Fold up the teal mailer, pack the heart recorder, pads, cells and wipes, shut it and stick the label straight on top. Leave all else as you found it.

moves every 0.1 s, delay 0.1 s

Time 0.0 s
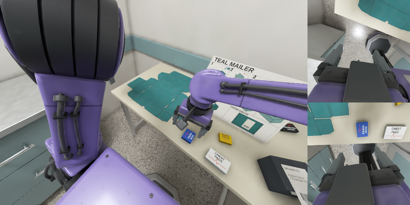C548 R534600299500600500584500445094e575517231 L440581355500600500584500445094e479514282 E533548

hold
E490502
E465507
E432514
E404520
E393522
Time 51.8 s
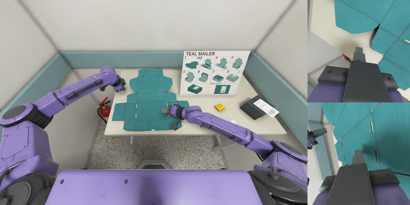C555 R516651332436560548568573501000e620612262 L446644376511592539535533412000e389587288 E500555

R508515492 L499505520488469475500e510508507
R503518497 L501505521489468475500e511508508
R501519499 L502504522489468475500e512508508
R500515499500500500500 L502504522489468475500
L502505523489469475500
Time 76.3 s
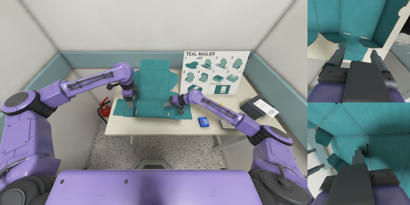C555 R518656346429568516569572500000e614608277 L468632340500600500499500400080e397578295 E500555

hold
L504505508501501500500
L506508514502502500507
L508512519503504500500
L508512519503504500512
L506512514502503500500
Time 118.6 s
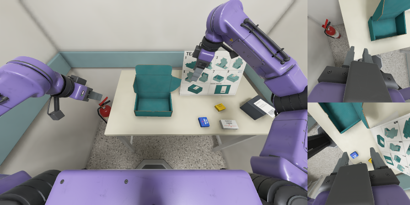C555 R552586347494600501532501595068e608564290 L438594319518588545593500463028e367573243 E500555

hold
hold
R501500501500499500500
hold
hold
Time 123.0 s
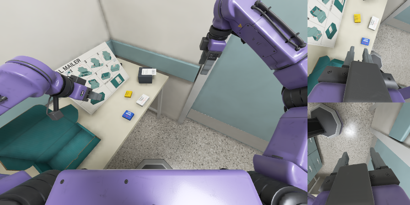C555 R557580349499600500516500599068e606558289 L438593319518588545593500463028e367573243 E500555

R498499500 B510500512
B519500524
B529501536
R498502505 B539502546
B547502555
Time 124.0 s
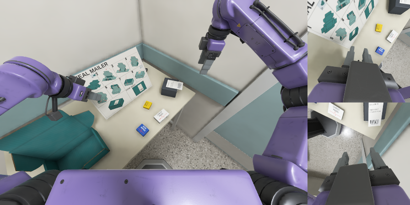C555 R556580349499600500516500599068e605557290 L437593318518588545593500463028e366573243 E500555

B567505580
B565505576
B561504573
R499499498 B555504566
B549503559
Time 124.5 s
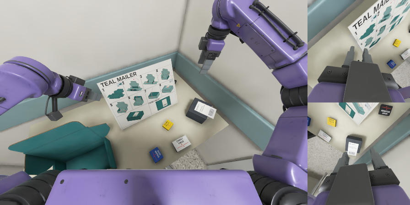C555 R556580349500600499516501599068e606557289 L437593318518588544593500463028e366573242 E500555

B542503550
R501499497 B534502539
L501499499 B525501528
B515501516
R503498497 L502498498
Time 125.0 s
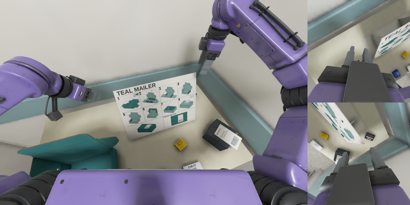C555 R557580349500600499516501599068e606557289 L437594318518588544593499463028e367573242 E500555

hold
R501498497
hold
hold
hold
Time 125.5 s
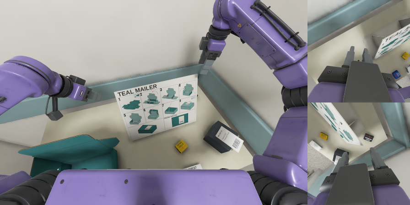C555 R557580349500600500516500599068e606557290 L437593318518588545593500463028e367573243 E500555

hold
hold
hold
R500500500
hold
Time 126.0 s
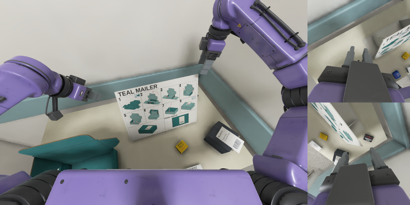C555 R557580349500600500516500599068e606557290 L437593318518588545593500463028e367573243 E500555

hold
hold
R510509503500497500500e505504497 B500500500
R522521508500494500500e511512495
R535537515500488500500
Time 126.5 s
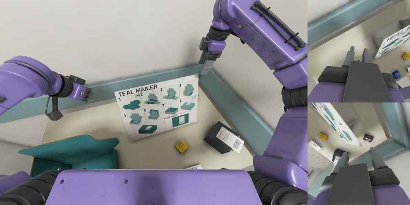C555 R558581350500600500515500599068e607557289 L437593318518588545593500463028e367573243 E500555

R543549520500483500500
R543559523500476500500
R538566525500470500500e507551501
R527570524501465500500e500554503
R516572521501461500500
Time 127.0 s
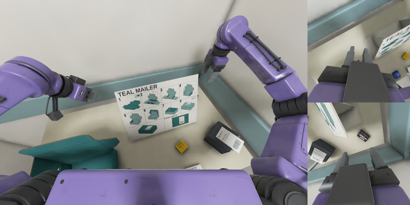C555 R574603358499600499485501599068e612572288 L437593318518588545593500463028e367573243 E500555

R505572516501459499500
R497568511501459499500e491544501
R492560506501462500500e491539500
R490549503501468500500e492532499
R492532501501479500500
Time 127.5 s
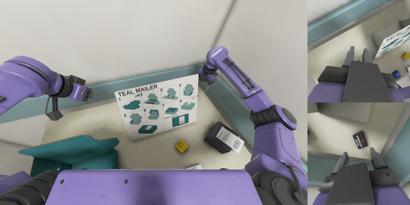C555 R575630363500600499435500576068e609591289 L437593318518588545593500463028e367573243 E500555

hold
R498505500
hold
hold
R502512503500499500500
R503525505500498500500
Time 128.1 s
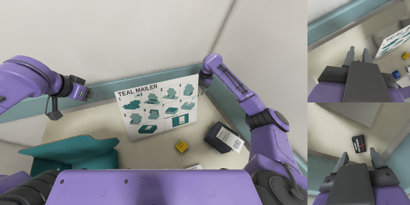C555 R574636364500600500425500566068e608596289 L437593318518588545593500463028e367573243 E500555

R504536505
R503538503500498500500
R502538501
R500534500
R500524500
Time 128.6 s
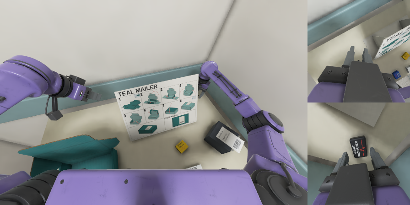C555 R575649365500600500423500564068e606600288 L437593318518588545593500463028e367573243 E500555

hold
hold
R500501500500500500479
R500500500
hold
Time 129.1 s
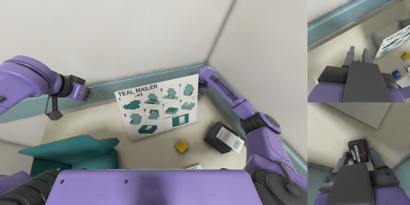C555 R575655365500600500423500564064e606602287 L437593318518588545593500463028e367573243 E500555

hold
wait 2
R501485500 L501486502500498500500
R501468500 L503471504500496500500
R505449499500498500500 L505460506500495500500
R508437498500495500500e509474501 L506460506500495500500
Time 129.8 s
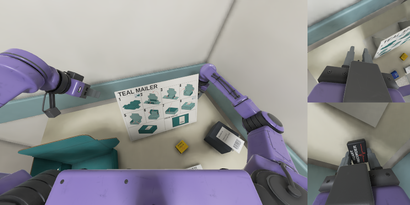C555 R575649365500600500423500564050e607600288 L438588319517588545594500465028e367571245 E500555

R513427496500492500500e509470502 L505472504500496500500
R515419494500489500500e509467501
R514415491500486500500e510458500 L501495501
R512413487500484500500e511452497
R505414481499480500500e510445495 Le500500500
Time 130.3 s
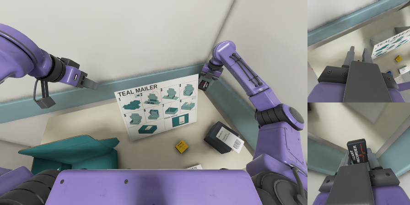C555 R580619363500600501415500553050e611588288 L439579321515588546595500469028e369566251 E500555

R498417475499477500500e509440490
R484424466499473500500e508442486
R469435458500469500500e506446484
R452452453499466500500
R439469452499466500500
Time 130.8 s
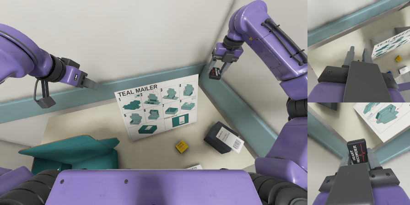C555 R575588351500600501402500520050e614565284 L439579321515588546595500469028e369566251 E500555

R429484454499467500500
R423494458499468500500
R421499463499470500500e475493521
R422501467499473500500e468496526
R431502474499477501500
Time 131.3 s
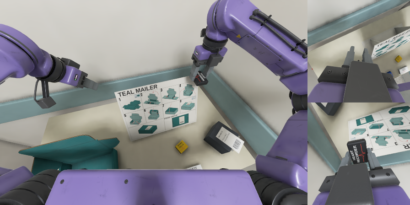C555 R546582334501600501403501474050e610557286 L439579321515588546595500469028e369566251 E500555

R443502480499482501500
R463501488500489501500
R481500494500494501500
hold
R499500499
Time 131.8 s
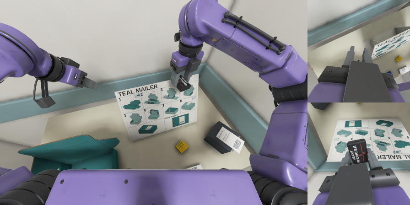C555 R528582328500600500410500456050e600555294 L439579321515588546595499469028e369566251 E500555

hold
hold
B496500497
B485500489
B470501478
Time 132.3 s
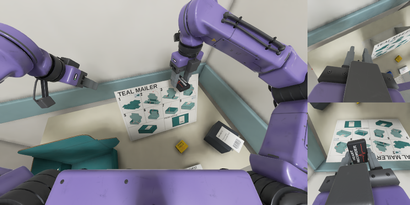C555 R528582327500600500410500455050e599555294 L439579320515588546595499469028e369565250 E500555

B456501469
B446502463
R501498495 B441502459
R500499499 L500500499 B442502458
B449501464
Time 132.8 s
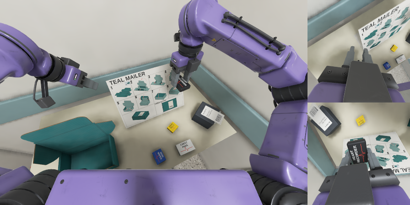C555 R528582328500600500410500455050e598556299 L439579321515588546595500469028e368566253 E500555

B460501471
L499501503 B474500480
L499501503 B488500492
B495500508
B493500522
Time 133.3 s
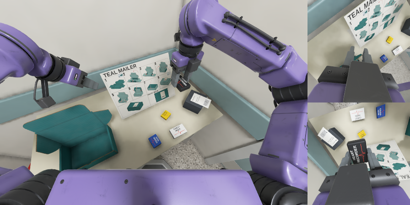C555 R528582328499600501410500455050e599556295 L439579321515587546595500469028e369566253 E500555

R498500501 L498501500 B486500538
B480499552
R497497494 L498498494 B475499564
L498499497 B473498571
L499500500 B471498575
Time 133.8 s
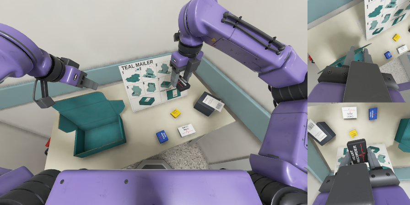C555 R528582328500600500410500455050e601556293 L439579321515588546595499469028e370566256 E500555

B471498576
B472498572
B475498566
B479499556
B483499542
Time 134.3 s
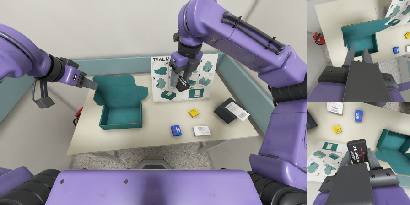C555 R527582328500600500410500455050e601555294 L439579321515587546595499469028e370566255 E500555

B489499527
R503501502 L502500502 B495500512
L502500502
hold
R501500501
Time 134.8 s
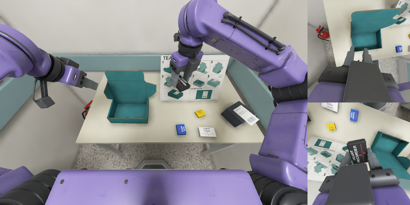C555 R528582328500600500410500455050e599555294 L439579321515588546595499469028e369566251 E500555

hold
hold
R489507499500497500500
R477517500500493500500
R462528500500487500500
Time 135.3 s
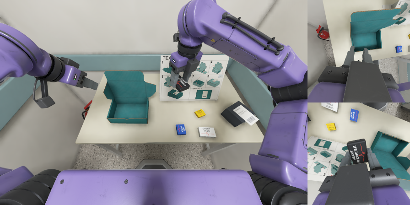C555 R526583328500600500411500454050e599556294 L439579321515588546595500469028e369566251 E500555

R450535499500483500500
R442539498500479500500e456531526
R437542498500476500500e449536525
R436544498500472501500e444543522
R436546498500469501500e443546517
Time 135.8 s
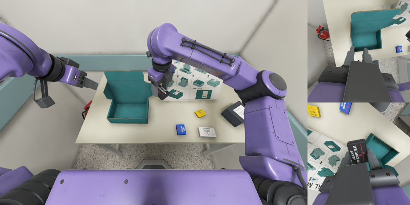C555 R505598327501600500427500432050e584565303 L439579321515588546595500469028e369566251 E500555

R439548497501466501500e444548510
R443549497501464501500e447552503
R450551498501462501500e451554497
R458550498500462501500e457555491
R469546499500466501500
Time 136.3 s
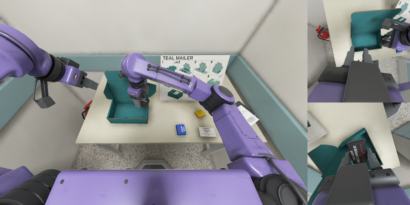C555 R482618327500600500468500405050e561584308 L439579321515588546595499469028e369566251 E500555

R479538499501472500500
R488525499501482500500
hold
hold
R500501500
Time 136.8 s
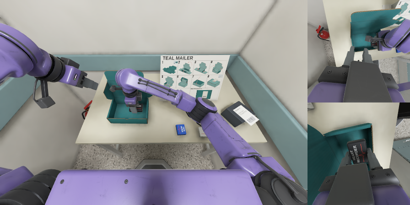C555 R474630326500600500498500400050e551599304 L439579321515588546595499469028e369566251 E500555

hold
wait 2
R500513501
R499526501
R498539501e497530488
R498542500e497532486
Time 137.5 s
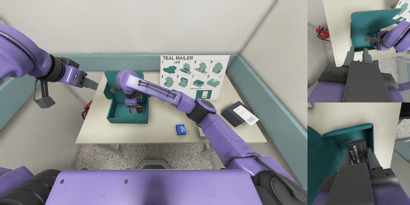C555 R474634327500600500498500400050e551601303 L439579321515588546595499469028e369566251 E500555

R499539500e498529486
R499534500
R500530500
R500527499500499501510
R500519500500499501507
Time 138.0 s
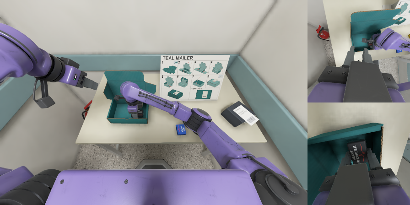C555 R473649327500600500498500400050e550612298 L439579321515588546595499469028e369566251 E500555

R500510500
R500503500500500500500
hold
hold
R500500500
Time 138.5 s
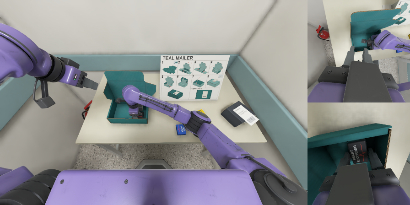C555 R473654327500600500499500400057e550614297 L439579321515588546595499469028e369566251 E500555

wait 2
R500485500e499495503
R500469500e499486508
R501450500e500474514
R504439498500500499500e503463518
R520436494500500497500e520447524
R540440489500501494516e537439524
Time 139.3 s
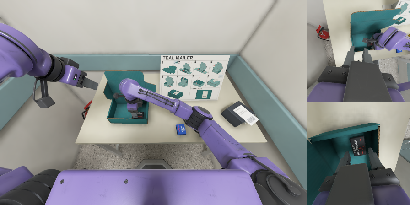C555 R474641326500600500499500400057e551607300 L439579321515588546595499469028e369566251 E500555

R562454483500502493500e559447517
R576468478499502493500e569459507
R584481476499502493500e576470497
R587489475498501493500e577477488
R588495475498501493500e578484479
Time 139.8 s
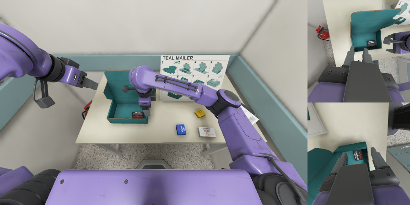C555 R496623320507600501497501400073e573588306 L439579321515588546595499469028e369566251 E500555

R588499475498501494500e577489470
R588503474499501494500e576491461
R588507475499501494500e574489452
R587511475499501494500
R585516476498501494500
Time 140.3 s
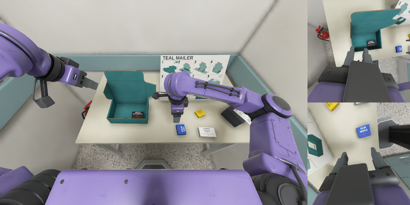C555 R532622310515599501496501400073e605583294 L439579321515588546595499469028e369566251 E500555

R582523477498501494500
R578529480499501493500
R566533484499501493500
R551532488499501494500
R531523492
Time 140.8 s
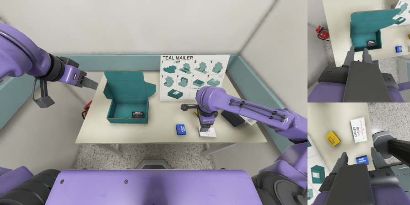C555 R565631302522597499495500400073e627584266 L439578321515588546595499469028e369566251 E500555

R515512496
hold
hold
hold
R504511499
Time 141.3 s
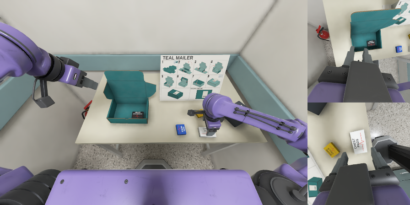C555 R573637300525597498494500400073e631584258 L439579321515588546595499469028e369566251 E500555

R508523499
R511533499
R513537499500499499500
R513536499
R512534498
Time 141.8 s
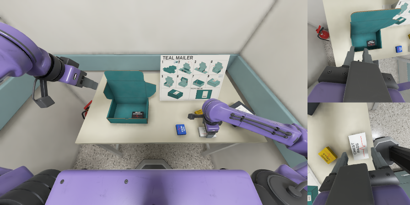C555 R576647300526597498494500400073e631585255 L439578321515588546595499469028e369566251 E500555

R508523499501499500500
hold
R501504500
R500501500500500500479
R500500500500500500500
